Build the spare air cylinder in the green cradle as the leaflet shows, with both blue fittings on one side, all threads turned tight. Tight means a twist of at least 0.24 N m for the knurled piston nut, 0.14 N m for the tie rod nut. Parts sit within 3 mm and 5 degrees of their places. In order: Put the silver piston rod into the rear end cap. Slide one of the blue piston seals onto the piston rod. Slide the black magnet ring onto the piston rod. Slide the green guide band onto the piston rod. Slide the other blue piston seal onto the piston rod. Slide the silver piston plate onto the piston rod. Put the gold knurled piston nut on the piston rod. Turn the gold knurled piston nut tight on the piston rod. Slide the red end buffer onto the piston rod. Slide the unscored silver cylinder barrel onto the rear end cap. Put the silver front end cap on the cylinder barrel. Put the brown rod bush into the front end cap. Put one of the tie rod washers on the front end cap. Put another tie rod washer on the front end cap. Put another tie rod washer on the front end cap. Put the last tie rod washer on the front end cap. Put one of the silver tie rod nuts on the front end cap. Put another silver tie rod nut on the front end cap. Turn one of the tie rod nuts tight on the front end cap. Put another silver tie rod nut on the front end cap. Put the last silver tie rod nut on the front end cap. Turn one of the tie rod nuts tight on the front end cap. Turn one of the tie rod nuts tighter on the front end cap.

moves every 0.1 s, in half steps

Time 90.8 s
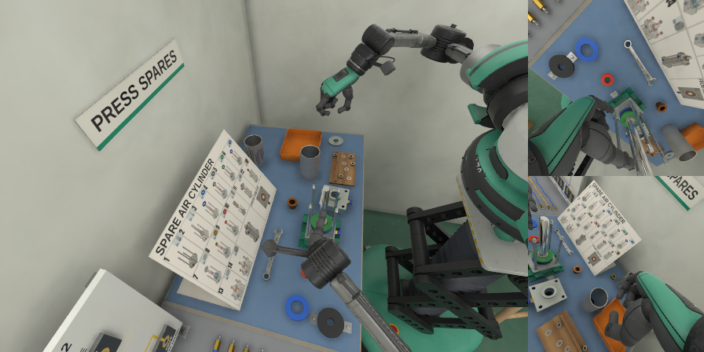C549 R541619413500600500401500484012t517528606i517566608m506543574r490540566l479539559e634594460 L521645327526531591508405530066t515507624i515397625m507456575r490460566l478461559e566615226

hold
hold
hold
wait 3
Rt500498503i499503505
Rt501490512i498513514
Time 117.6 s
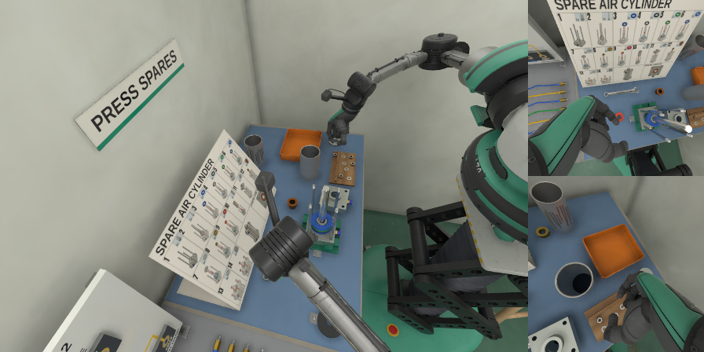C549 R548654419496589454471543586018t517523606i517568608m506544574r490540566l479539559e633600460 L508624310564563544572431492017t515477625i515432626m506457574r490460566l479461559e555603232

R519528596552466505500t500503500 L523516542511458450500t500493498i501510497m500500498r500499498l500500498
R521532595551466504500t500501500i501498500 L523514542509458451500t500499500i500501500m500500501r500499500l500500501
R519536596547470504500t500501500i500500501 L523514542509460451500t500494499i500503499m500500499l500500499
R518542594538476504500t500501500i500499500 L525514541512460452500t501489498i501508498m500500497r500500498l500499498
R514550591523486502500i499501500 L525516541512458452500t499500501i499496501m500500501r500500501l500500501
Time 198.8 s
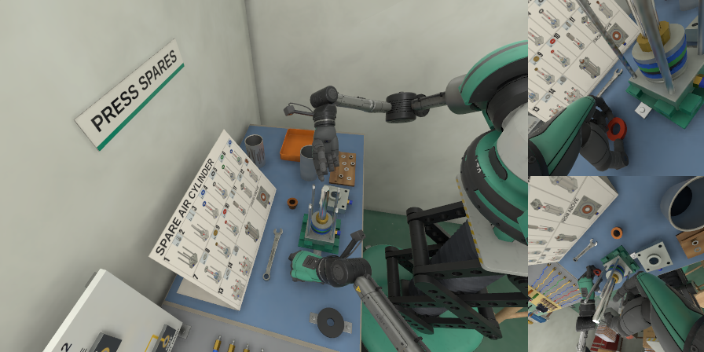C549 R526631364494505400500600505014t515526625i515567626m506544575r490541566l478539560e605635435 L513686317500600500582500442021t516478606i517429607m506456570r491460562l479460556e566615226

R502500504 L500498500t500497500i500503500m500500497l500500498
R503500519 L500490500m500500497r500500497l500500498
R504502540 L500480500m500500497l500499498
R506504566 L500476500r499499498
R510504587 L500474500
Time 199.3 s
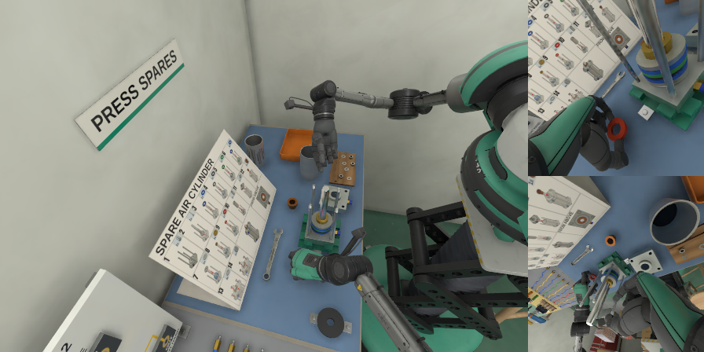C549 R527632375494505400500600505014t515526625i515567626m506544575r490541566l478539560e608634438 L513682316500600500582500442021t516478607i517428608m506456566r490460559l479460553e566614226

R512506597 L501466502
R512506599 L503452505
R511506597 L504428512500498500500m500499500r500498499
R511504597 L508408516
R510504596 L510398520i501504499
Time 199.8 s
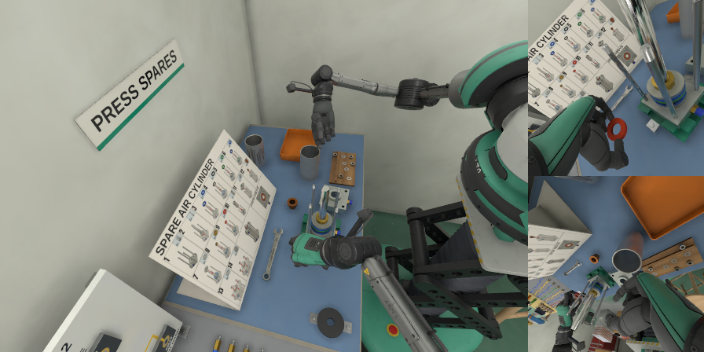C549 R530633403494505400500600505014t515526625i515567626m506544575r490541566l478539560e616629445 L514663319500600500582500443021t516478607i517428608m506456566r490458558l479460553e565610225

R509504589 L510396520t501496499i501505499m500500499r500499499l500499499
R506504571 L509396522502498499500t501495498i501506498m500500498e477474512
R504502545 L509398522t501494498r500499498l500499499
R502500504 L511400526t500493498i501507498
R496498466 L517404534499498498500t500494498i501506498m500499499l500500499
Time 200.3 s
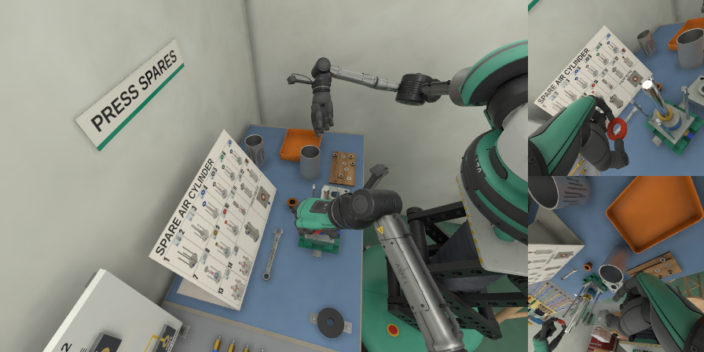C549 R531634414494505400500600505014t515526625i515567626m506544575r490541566l478539560e617626447 L517635326500600501583501444021t517478606i517429607m506455564r490457556l478458552e558604229

R493496432 L524418553t500495499
R490496413 L529438572
R490494404 L532458582
R491494402 L533474580500498500500t500496499i500504499e450494583
R490494400 L524500553t500497499i500503499
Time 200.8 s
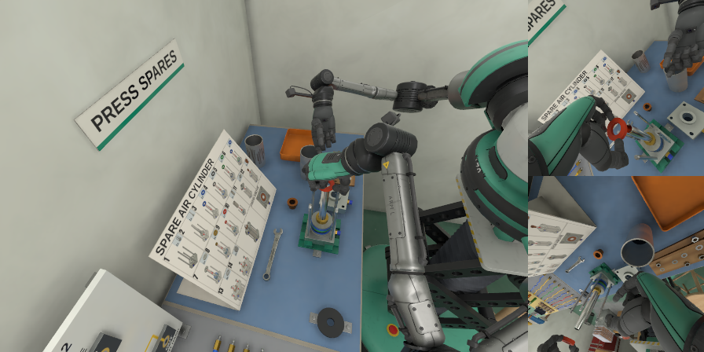C549 R529633389494505400500600505014t515526625i515567626m506544575r490541566l478539560e614631443 L525623345500600500584500445022t517478607i517429607m506455563r490457556l478459551e543603249

R490492400 L512518523m500501501r500501501l501500501
R489492403 L503516505
R490494409 L501506502
R494494429 Lm500500501
R497496454
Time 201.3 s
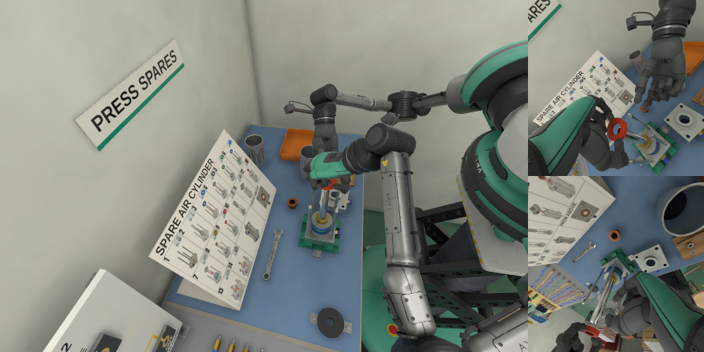C549 R526631366494505400500600505014t515526625i515567626m506544575r490541566l478539560e606634436 L526625347500600500584500445021t517478606i517428607m506455564r490458557l479459552e542604252

R498498479
hold
hold
hold
L500508496
L500516496
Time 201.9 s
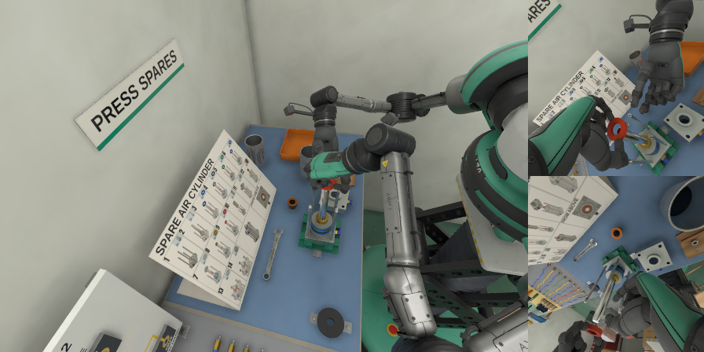C549 R526631364494505400500600505014t515526625i515567626m506544575r490541566l478539560e605635435 L526626347500600500584500445021t517478606i517428607m506455565r490458557l479459552e543604251

L500518496
L498514496
L499516498
L500518500
L500520500
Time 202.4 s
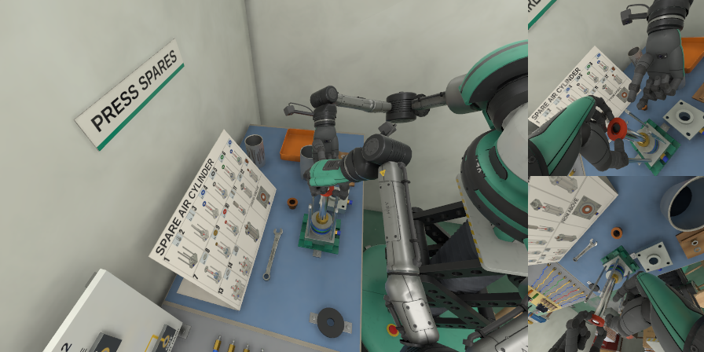C549 R526631364494505400500600505014t515526625i515567626m506544575r490541566l478539560e605635435 L526631346500600500584500445021t517478606i517428607m506455565r490458557l479459552e544607250

L502520499
L502514499
hold
hold
hold
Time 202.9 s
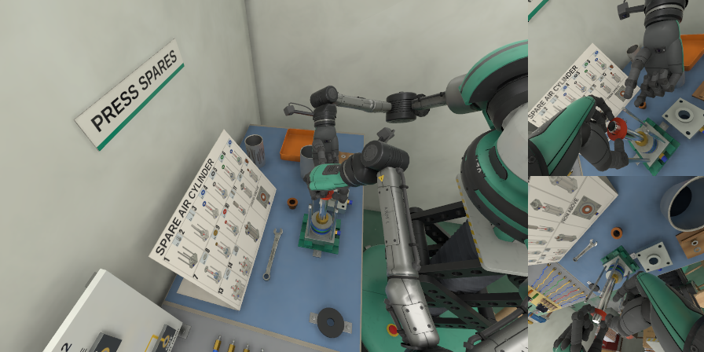C549 R526631364494505400500600505014t515526625i515567626m506544575r490541566l478539560e605635435 L526634346500600500584500445021t517478606i517428607m506455565r490458557l479459552e544608249

R502498486
R503498474
R501500470
R501500470
R502498472
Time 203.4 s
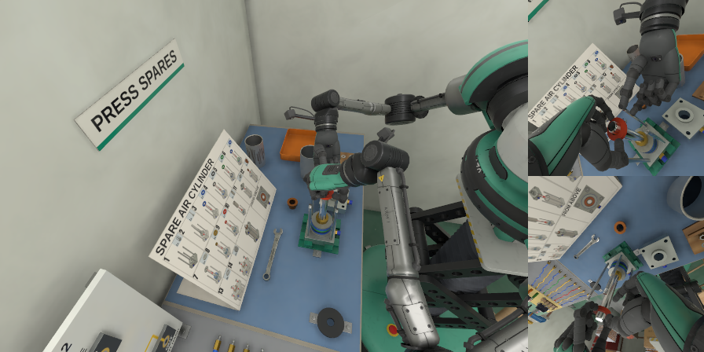C549 R526631358494505400500600505014t515526625i515567626m506544575r490541566l478539560e604636433 L526634346500600500584500445021t517478606i517428607m506455565r490458557l479459552e544608249

R499498476
R499500480
R500500482
hold
hold
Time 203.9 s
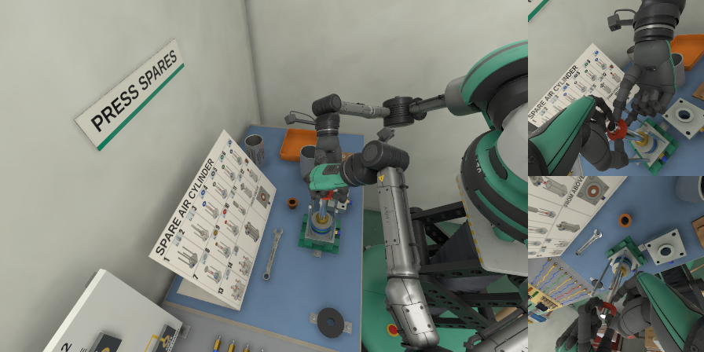C549 R526631353494505400500600505014t515526625i515567626m506544575r490541566l478539560e602636431 L526634346500600500584500445021t517478606i517428607m506455565r490458557l479459552e544608249

R500500500
Rt500507500i500494500
hold
Rt500507500i501494500
Rt500506500i501494500
Rt500506500i501494500
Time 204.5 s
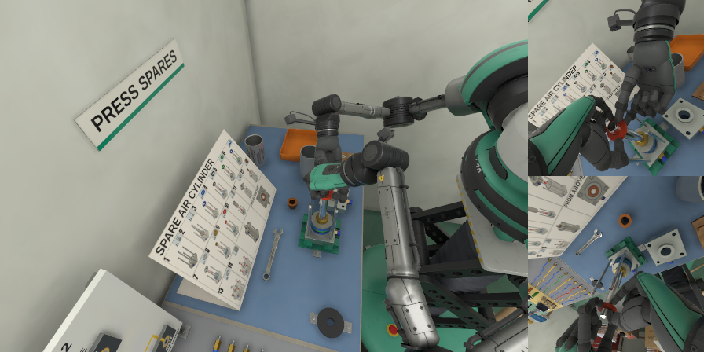C549 R526631353494505400500600505002t515535625i516560626m506543575r490541566l478539560e602636431 L526634346500600500584500445021t517478606i517428607m506455565r490458557l479459552e544608249

Rt500506500i501494500
Rt500503499
Rt500506498i500494498m500500499r500500499l501500499
Rt501510496i501490496m500500497r500500497l501500497
hold
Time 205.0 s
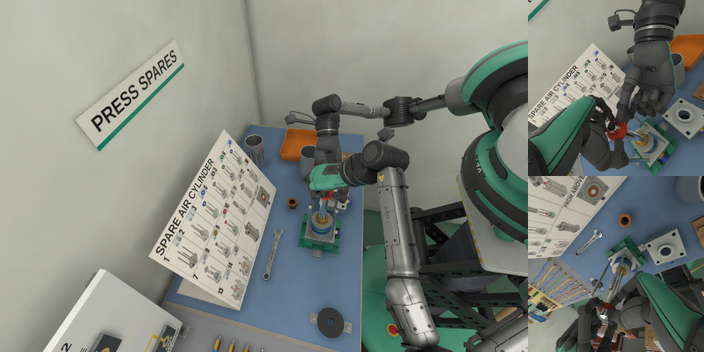C549 R526631353494505400500600505000t515537625i516556626m506544574r490541566l479539559e602636431 L526634346500600500584500445021t517478606i517428607m506455565r490458557l479459552e544608249

Rm500500497r500500497l501500497
Rt501509497m500500497r500500497l501500498
Rm500500497r500500497l500500498
Rm500500497r500500497l500500498
hold
Rm500500497r500501497l500501498
Lt500499500i500502500
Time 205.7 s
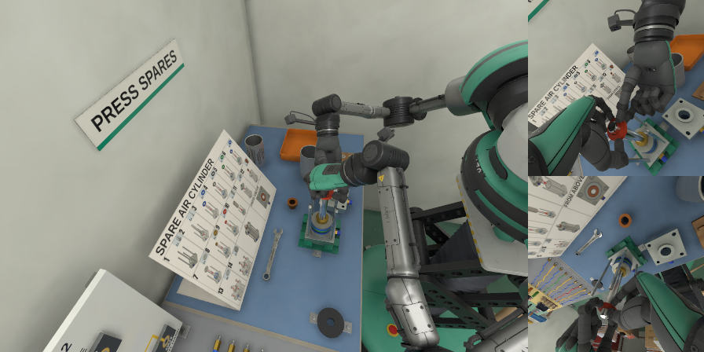C549 R526631353494505400500600505000t515537624i516556626m506544567r491540559l479540554e602636431 L526634346500600500584500445021t517478606i517428607m506455565r490458557l479459552e544608249

Rm500500497r499501498l500501498 Lt500501500i500501500
Li500499500
Rm500500497r500501498 Lt500502500i500498500
Rm500501498l500501499 Lt500502500i500498500
Lt499503500i500497500
